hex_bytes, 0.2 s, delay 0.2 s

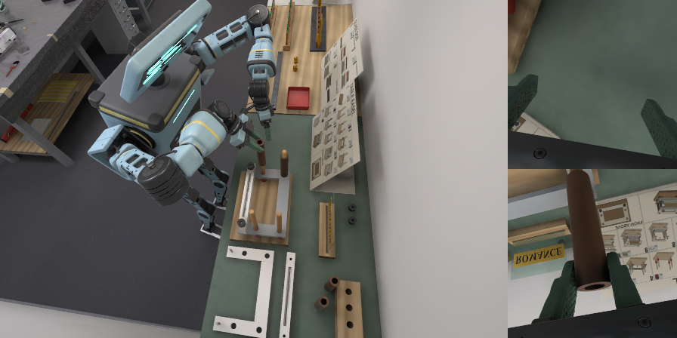R -50 796 590, 64 77 -8, 13 0 99, 31. L -34 952 784, 6 97 -25, -19 26 95, 110. Base. Camera 1084, -8 85 52, 100 9 0

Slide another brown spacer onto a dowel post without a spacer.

8D37FF909800800800CD9800800800800800800009800800800
